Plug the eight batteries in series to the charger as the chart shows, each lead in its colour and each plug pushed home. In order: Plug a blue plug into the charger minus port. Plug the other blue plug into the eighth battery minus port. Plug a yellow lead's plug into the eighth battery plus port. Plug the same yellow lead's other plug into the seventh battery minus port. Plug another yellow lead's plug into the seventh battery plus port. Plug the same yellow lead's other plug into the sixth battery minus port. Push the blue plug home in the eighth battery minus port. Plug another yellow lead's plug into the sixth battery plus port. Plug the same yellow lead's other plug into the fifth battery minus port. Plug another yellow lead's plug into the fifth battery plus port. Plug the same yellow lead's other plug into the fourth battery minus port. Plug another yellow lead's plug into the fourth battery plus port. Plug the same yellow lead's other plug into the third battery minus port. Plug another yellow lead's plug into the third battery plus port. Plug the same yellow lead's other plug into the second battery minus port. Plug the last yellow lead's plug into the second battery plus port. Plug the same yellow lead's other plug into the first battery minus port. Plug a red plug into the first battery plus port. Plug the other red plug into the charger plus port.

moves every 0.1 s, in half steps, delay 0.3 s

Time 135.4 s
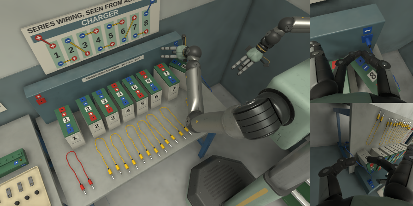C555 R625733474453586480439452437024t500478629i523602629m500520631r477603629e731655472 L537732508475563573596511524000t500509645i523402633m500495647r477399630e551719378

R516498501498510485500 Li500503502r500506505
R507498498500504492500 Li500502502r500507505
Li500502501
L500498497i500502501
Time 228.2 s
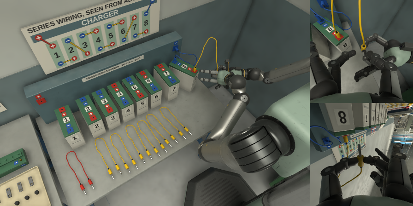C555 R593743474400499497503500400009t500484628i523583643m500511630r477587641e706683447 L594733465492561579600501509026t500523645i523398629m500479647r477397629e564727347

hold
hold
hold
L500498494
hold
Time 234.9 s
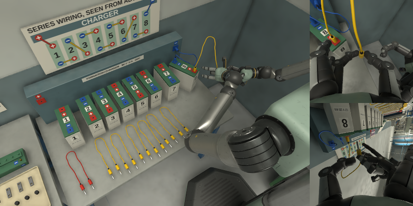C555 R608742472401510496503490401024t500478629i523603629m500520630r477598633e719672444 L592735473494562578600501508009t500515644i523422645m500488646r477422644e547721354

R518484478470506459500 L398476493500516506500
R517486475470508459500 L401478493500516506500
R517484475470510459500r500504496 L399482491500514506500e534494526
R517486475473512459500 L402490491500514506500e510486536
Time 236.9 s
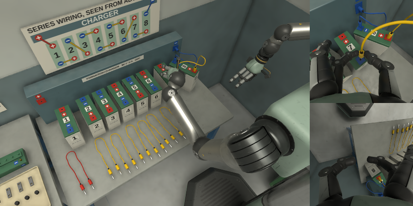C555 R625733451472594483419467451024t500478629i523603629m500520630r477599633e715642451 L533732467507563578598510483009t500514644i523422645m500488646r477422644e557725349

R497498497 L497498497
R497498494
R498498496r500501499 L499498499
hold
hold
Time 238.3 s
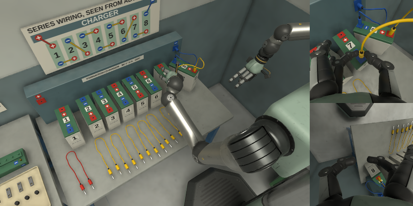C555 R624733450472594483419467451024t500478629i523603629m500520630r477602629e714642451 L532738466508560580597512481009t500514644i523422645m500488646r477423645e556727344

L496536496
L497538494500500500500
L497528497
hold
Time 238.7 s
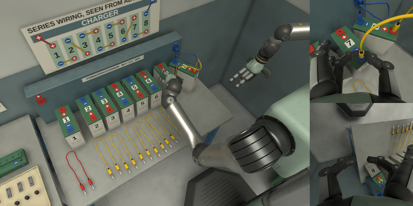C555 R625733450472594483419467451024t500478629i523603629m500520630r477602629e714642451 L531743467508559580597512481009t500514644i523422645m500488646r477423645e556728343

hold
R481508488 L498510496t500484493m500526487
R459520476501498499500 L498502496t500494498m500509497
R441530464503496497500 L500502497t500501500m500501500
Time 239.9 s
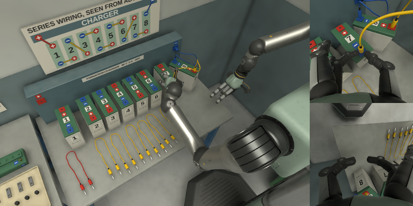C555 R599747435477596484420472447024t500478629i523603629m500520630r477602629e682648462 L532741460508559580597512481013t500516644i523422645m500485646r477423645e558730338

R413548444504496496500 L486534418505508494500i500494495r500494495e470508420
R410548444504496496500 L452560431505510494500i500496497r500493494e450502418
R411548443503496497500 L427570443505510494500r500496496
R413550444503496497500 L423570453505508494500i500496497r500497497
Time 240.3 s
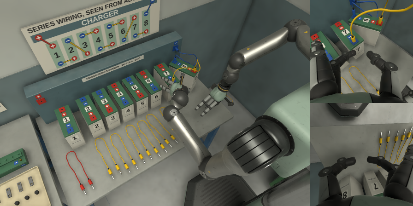C555 R580759423480597485421475444024t500478629i523603629m500520630r477602629e655656461 L537736444510558581597511480028t500524644i523405636m500478646r477404635e562732329

R422552449503496497500e407536439 L433562460505506494500i500496496
R445560463e433536446 L449546469504504496500i500496496
R471566478501498501500 L468530479
R491558492 L487514491500502500500i500498498
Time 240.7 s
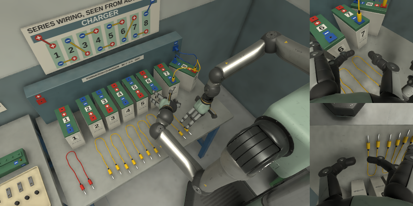C555 R560770411484598487422480441024t500478629i523603629m500520630r477602629e631665450 L523751431518555582596508474033t500526644i523402633m500475646r477399630e553732315

R500542500
R501522501
R503506500 L501498499i500495495
hold
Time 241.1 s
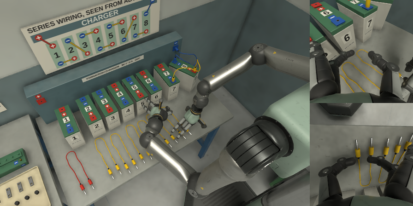C555 R552783405486598487422481440024t500478629i523603629m500520630r477602629e620673441 L515759426521553582596506472034t500526644i523402633m500475646r477398629e549731313

hold
hold
hold
R504498501 L504498501
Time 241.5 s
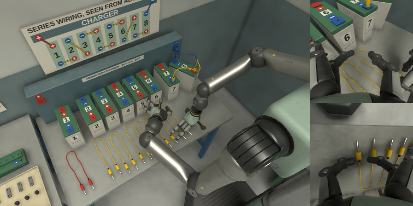C555 R552786405485598488423481440024t500478629i523603629m500520630r477602629e620675440 L515759426521553582596506472034t500526644i523403634m500475646r477398629e548731313

R506498503 L509498502
hold
hold
R504498498
hold
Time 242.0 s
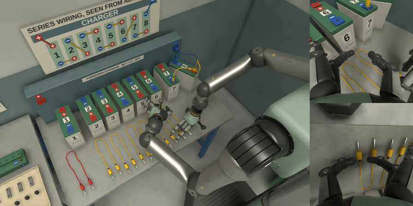C555 R552786406485598488422481440024t500478629i523603629m500520630r477602629e621675440 L515759427521553582596506472034t500526644i523402634m500475646r477398629e549731313

R503502500
R500516500
R500532497
R500534497
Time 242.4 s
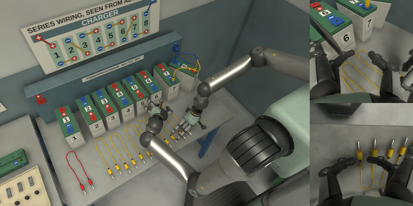C555 R552786406485598488423480440024t500478629i523603629m500520630r477602629e621675440 L516759427521553582596506472034t500526644i523402634m500475646r477398629e549731313

R501528499
R503516500
hold
R503502500501500501500
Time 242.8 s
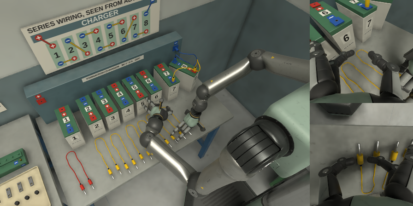C555 R552792406485598487423481440024t500478629i523603629m500520630r477602629e620679438 L516759427521553582596506472034t500526644i523402634m500475646r477398629e549731313

hold
hold
R503500500t500498502
R503498500t500500501m500498500
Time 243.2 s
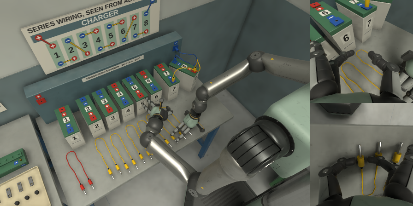C555 R552793406485598488422481440024t500479628i523603629m500520630r477602629e620680437 L516759427521553582596506472034t500526644i523402634m500475646r477398629e549731313

Rt500504501m500495500
R503498500
Rt500504501m500495500
Rt500503500m500495500
Rt500503500m500495500
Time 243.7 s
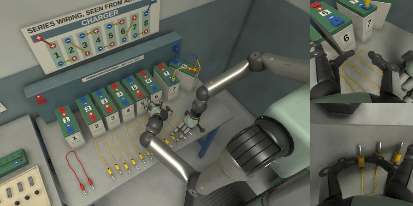C555 R552793406485598488422481440020t500480628i523603629m500518631r477602629e620680437 L516759427521553582596506472034t500526644i523402634m500475646r477398629e549731313

Rt500503500m500495500
Rt500500499i500499501m500497498
Rt500504497i500495504m500492495r500496504
Rt500507495i500494505m500487491r500494505
Rt500508495i500494505m500487492r500494505
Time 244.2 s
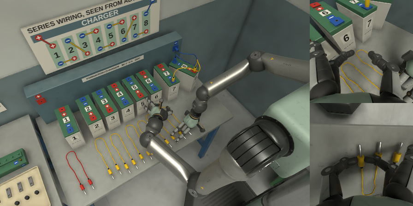C555 R552793406485598488423481440012t500484629i523603629m500513631r477602629e620680438 L516759427521553582596506472034t500526644i523402634m500475646r477398629e549731313

Rt500509495i500494505m500487493r500494505
Rt500509496i500494505r500494505
Ri500493505m500487493r500493505
Ri500493504m500486493
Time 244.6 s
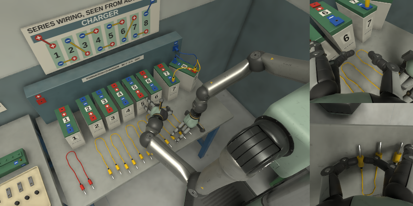C555 R552793406485598488422481440009t500484628i523598633m500511629r477598634e620680438 L516759427521553582596506472034t500526644i523402634m500475646r477398629e549731313

Ri500494504r500496503
R503496500i500493504m500486492r500495503
R503478500i500493504
R503456500i500495503r500497502
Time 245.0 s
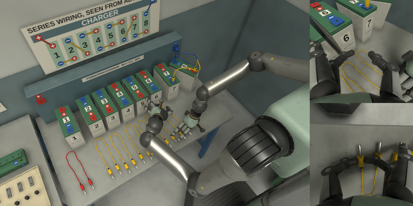C555 R552793406485598488423480440009t500485628i523590639m500511630r477592638e620680438 L516759427521553582596506472034t500526644i523402634m500475646r477398629e549731313

R501440499i500496502r500496502e499460518
R503432497499502501500
R507420495496502504500
R508406497495504509500i500499500r500497502
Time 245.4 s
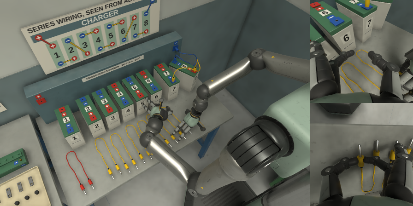C555 R552789406485598488422481440009t500485628i523583643m500511630r477587641e621677439 L516759427521553582596506472034t500526644i523402634m500475646r477398629e549731313

R510396498493504510500i500499500r500496502e541450541
R510390495492504512500e541446538 L504498498
R510390495492504512500i500498501r500499500e542446534 L515504487500498500500
R508390494492506512500r500499500e544452529 L527510473500496500500
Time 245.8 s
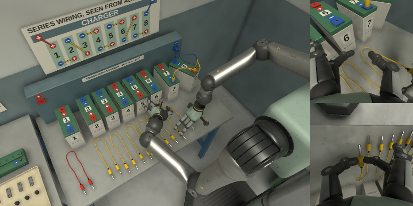C555 R553772405481597486422476442009t500485628i523580644m500511630r477584643e625668446 L516759427521553582596506472034t500526644i523402634m500475646r477398629e549731313

R508390494492506512500e542452525 L541516459500496500500
R511392494490504510500r500497501e542450522 L550520449500494500500
R510392495490504510500 L556524443499494501500
R510390495492504512500 L557526444500494500500
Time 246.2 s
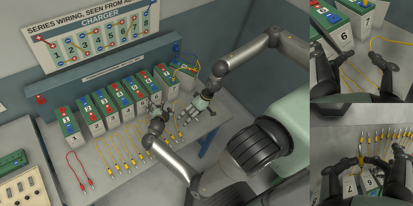C555 R554748405471594482423466447009t500485628i523578645m500511630r477581644e635656454 L518760424520553582596506473034t500526644i523402633m500475646r477398629e552731310

R508394497492504512500 L557524447501494501500
R508400497492504509500 L550522451501494501500
R506414497495502506500e527456506 L539516460
R503430497496502504500 L527512473500498500500
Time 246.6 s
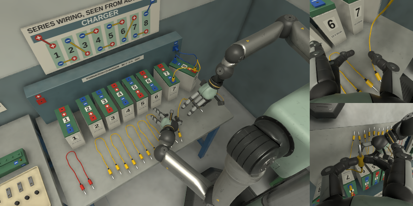C555 R556724404463590477424456451009t500485628i523578645m500511630r477578645e644646458 L529765413517553583597506477034t500526644i523402633m500475646r477398629e567732298

R500438497 L514506485
R501440499
R501440499
R501440499
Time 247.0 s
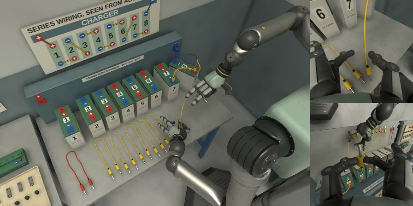C555 R556704403457587474426450456009t500485628i523578645m500511630r477578645e651636459 L538769404513553584598506480034t500526644i523402633m500475646r477398629e580730290

R503448503
R505460510
R506486520
R505508527
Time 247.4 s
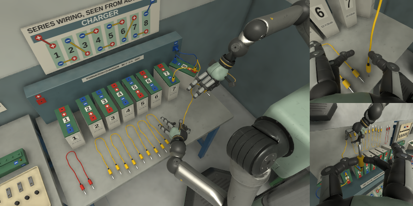C555 R556692403457587474426450456009t500485628i523578645m500511630r477578645e651630459 L538769404514553584598506480034t500526644i523402633m500475646r477398629e580730290

R505512518
hold
hold
hold
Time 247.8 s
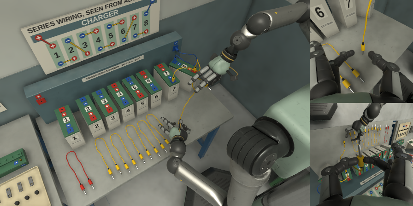C555 R557689408457587474426450456009t500485628i523578645m500511630r477578645e654629459 L538769404514553584598506480034t500526644i523402633m500475646r477398629e580730290

hold
hold
R500500497 L501500499
hold
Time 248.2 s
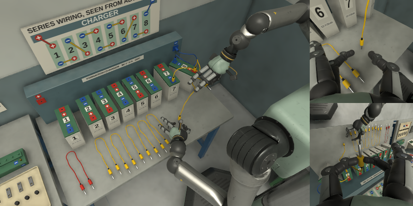C555 R557689408457587474426450456009t500485628i523578645m500511630r477578645e654629459 L538769404514553584598506480034t500526644i523402633m500475646r477398629e580730290

hold
hold
L503498508493498502500
L505500521483498503500
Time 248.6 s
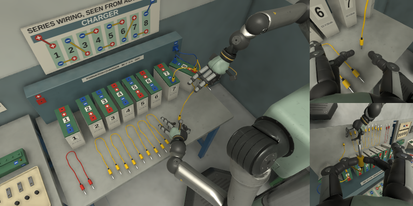C555 R557690408457587474426450456009t500485628i523578645m500511630r477578645e654629459 L538769404514553584598506480034t500526644i523402633m500475646r477398629e580730290

R503498500 L508500532473498505500e489506539
L509500538469496507500e486508550
L510500542468496508500
L511502541468496508500
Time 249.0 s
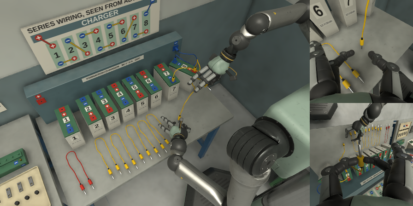C555 R557690408457587474426450456009t500485628i523578645m500511630r477578645e654629459 L539769406512558581598506481034t500526644i523402633m500475646r477398629e579731292

L510506536472496507500
L507512534479498505500
L505520527489500503500
L502522518496500502500
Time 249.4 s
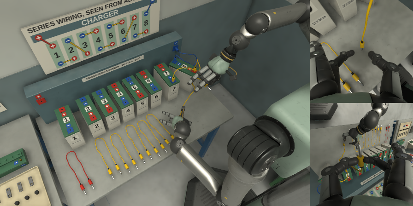C555 R557690408457587474426450456009t500485628i523578645m500511630r477578645e654629459 L540770414507575565598507482034t500526644i523402633m500475646r477398629e576733303

L500514508
hold
hold
L501502499508500500500
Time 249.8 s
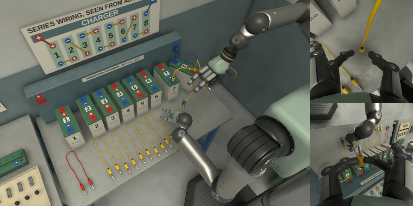C555 R557690408457587474426450456009t500485628i523578645m500511630r477578645e654629459 L541775420504582557598508482034t500526644i523402633m500475646r477398629e573734309

L503508500517500499500
L504512501518500498500
L503514503515500498500
L500516508511500500500
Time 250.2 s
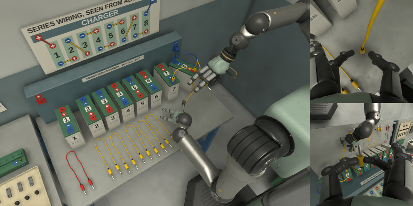C555 R557690408457587474426450456009t500485628i523578645m500511630r477578645e654629459 L541776420504581559598508482034t500526644i523402633m500475646r477398629e573733308

L502516513
L502510510
hold
L501498499500500500500
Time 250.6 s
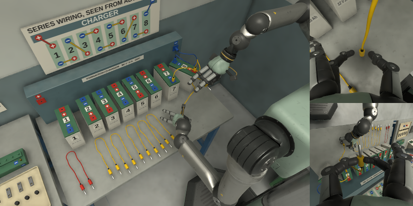C555 R557690408457587474426450456009t500485628i523578645m500511630r477578645e654629459 L542779422506574567598508483034t500526644i523402633m500475646r477398629e574733304

Lm500501500
Lt500496500m500504500
hold
Lm500504500
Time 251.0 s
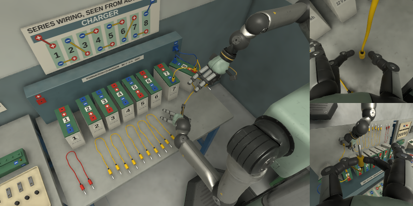C555 R557690408457587474426450456009t500485628i523578645m500511630r477578645e654629459 L542780423506573568598509483034t500526644i523402633m500475646r477398629e574733304

Lt500497500m500504500
Lt500497501m500504501
Lt500497501m500504501
Lt500496500m500505500
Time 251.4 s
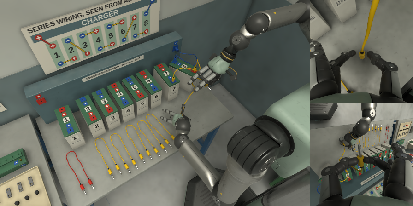C555 R557690408457587474426450456009t500485628i523578645m500511630r477578645e654629459 L542780423506573568598509483026t500523644i523402633m500479646r477398629e574733305

Lt500495500m500506499
Lt500495500m500506500
Lt500495500m500505500
Lt500499500m500501500
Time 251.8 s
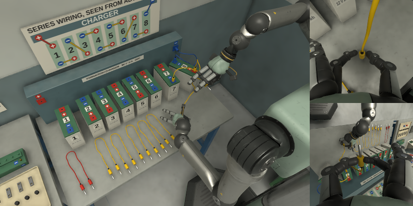C555 R557690408457587474426450456009t500485628i523578645m500511630r477578645e654629459 L542780423506573568598509483018t500520645i523402633m500484647r477398629e574733305

Lt500492496i500497497m500514493r500502502
Lt500484492i500499500m500526485r500506505
Lt500478489i500503502m500533480
Li500505504m500531482r500506505
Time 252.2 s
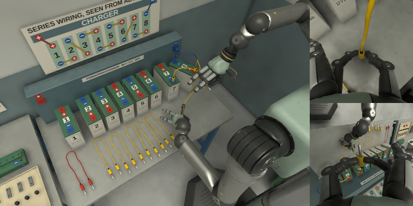C555 R557690408457587474426450456009t500485628i523578645m500511630r477578645e654629459 L542780423506573568598509483013t500517645i523402633m500486647r477398629e574733305

Li500506505m500531482r500506505
Li500507505r500507505
Li500505503r500507505
Li500503502r500507504
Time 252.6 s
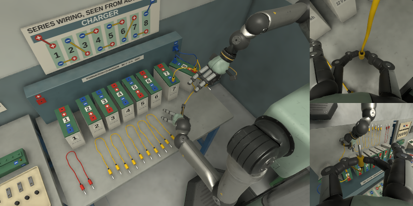C555 R557690408457587474426450456009t500485628i523578645m500511630r477578645e654629459 L542780423506573568598509483009t500515644i523405636m500488646r477404635e574733305

Li500504502r500507504
Li500505503r500506503
Li500504502r500506503
Li500504502r500506503
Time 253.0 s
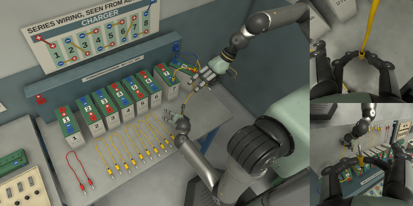C555 R557690408457587474426450456009t500485628i523578645m500511630r477578645e654629459 L542780423506573568598509483009t500515644i523411640m500488646r477412640e574733305

hold
R501500499501500501500 L501494499i500503501r500504502
R502510507506496508500 L501476499
R503522517509492517500 L500452497i500503501
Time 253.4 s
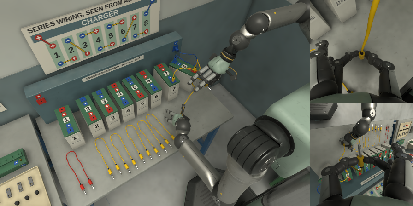C555 R557690408457587474426450456009t500485628i523578645m500511630r477578645e654629459 L542780423506573568598509483009t500515644i523417643m500488646r477419644e574733305

R507532528512490525500 L496432499501498501500i500503501
R507540534517488529500e560544515 L489420500503496500500
R506544535520486532500 L480406501504492501500
R503544535521486533500 L476396500506490503500
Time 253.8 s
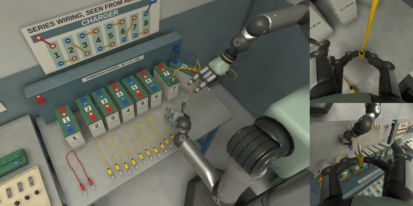C555 R557693411451584476432446450009t500485628i523578645m500511630r477578645e657632460 L541773423505573568598509483009t500515644i523420644m500488646r477422645e574733305

R504544534522488532500 L473394500507490501500e463502542
R504544534522490532500 L469392501507490501500e416498534
R503546535524490530500 L464392510507488501500e372488526
R501546534524492530500 L458398521508488500500e350474527
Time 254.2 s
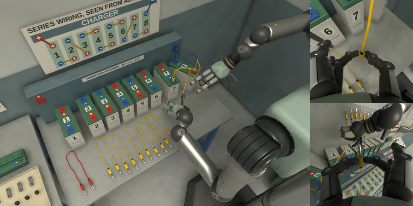C555 R557702419434573482451441436009t500485628i523578645m500511630r477578645e670643463 L537753423500570571599511490009t500515644i523422645m500488646r477422645e573734310

R501546534527492530500 L451412542510488501500e354462531
R503544532527492530500 L444432560510488501500e394462541
R504546534528494529500 L441454576510488501500e448474550
R506546535529496530500 L441472587510488501500e484486553
